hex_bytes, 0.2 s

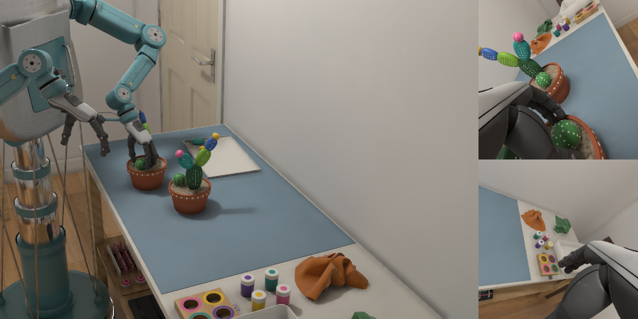R -356 616 1302, 0 100 0, 93 0 -36, 96, tips 15 -12 123, 21 106 124, 4 106 125. L -293 875 1734, 0 100 -2, -83 1 56, 50, tips 15 -14 124, 24 -79 125, 6 -79 125. Base. Camera 976, 1 44 90, 100 -3 0

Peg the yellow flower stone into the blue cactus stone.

8008008008008008000008008008008008008008008008007FD80B75F8008008007BD800800800800800800800800800800800800
